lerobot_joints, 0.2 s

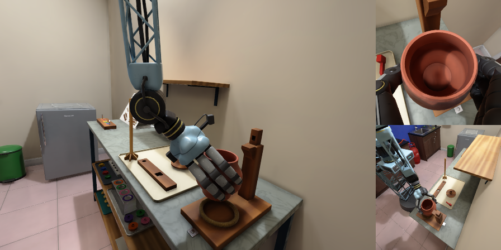R joints 28 38 7 135 17 -40 81, 639 -265 132, 60 -38 -70, -53 -85 0, 128, tips 0 -77 176, 30 68 178, 0 74 178, -30 69 178. Torso joints 591. Camera 246 -513 377, 70 68 -23, 71 -70 7
{"j1.pos": 27.5, "j2.pos": 38.1, "j3.pos": 7.2, "j4.pos": 134.9, "j5.pos": 16.9, "j6.pos": -39.7, "j7.pos": 80.8, "grip.pos": 84, "thumb_x.pos": 0.0, "thumb_y.pos": -76.8, "thumb_z.pos": 176.1, "index_x.pos": 30.3, "index_y.pos": 68.1, "index_z.pos": 178.2, "middle_x.pos": 0.0, "middle_y.pos": 74.3, "middle_z.pos": 178.2, "ring_x.pos": -30.3, "ring_y.pos": 69.1, "ring_z.pos": 177.9, "t1.pos": 590.5}

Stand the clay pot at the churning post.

{"j1.pos": 28.0, "j2.pos": 40.2, "j3.pos": 6.1, "j4.pos": 134.2, "j5.pos": 19.8, "j6.pos": -41.3, "j7.pos": 81.3, "grip.pos": 74, "thumb_x.pos": 0.0, "thumb_y.pos": -50.7, "thumb_z.pos": 178.0, "index_x.pos": 30.3, "index_y.pos": 54.9, "index_z.pos": 178.9, "middle_x.pos": 0.0, "middle_y.pos": 60.0, "middle_z.pos": 179.9, "ring_x.pos": -30.3, "ring_y.pos": 54.8, "ring_z.pos": 178.8, "t1.pos": 590.5}
